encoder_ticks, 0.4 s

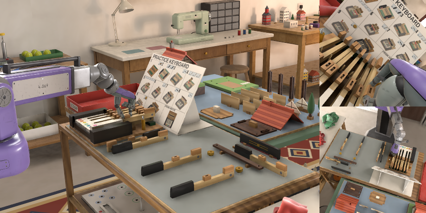R joints -35 83 84 -26 -52 41, 622 342 97, 3 -4 -100, 100 8 3, 5, tips 15 28 122, 16 64 123, 7 33 70, -8 29 64, -17 31 56. Torso joints 687. Base. Camera -21 -1326 714, 41 86 -31, 90 -44 -4
1644,2989,84,1749,1452,2510,5,15,28,122,16,64,123,7,33,70,-8,29,64,-17,31,56,687,0,0,2048

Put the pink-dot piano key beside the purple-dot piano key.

1644,2978,86,1744,1462,2517,0,17,41,118,17,53,121,7,33,70,-8,29,63,-17,31,56,687,0,0,2048
